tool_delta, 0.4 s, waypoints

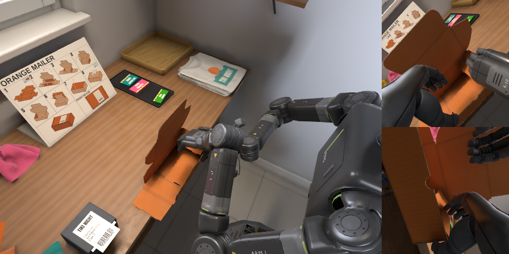R 132 791 662, -22 74 64, -95 -32 4, 68, tips 15 6 124, 20 91 125, 4 87 125, -12 82 122, -27 85 109. L 86 701 538, -2 100 3, 72 3 -69, 64, tips 15 -7 124, 21 -87 125, 4 -87 125, -12 -87 122, -26 -83 111. Base. Camera 856, 8 73 68, 99 -10 0

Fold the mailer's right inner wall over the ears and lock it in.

R500500501500500500497t500501500i501497500m500500500r500501500l500500500 L496494597495499500501t500500500i500500500m500500500r500500500l499497499 B500500500
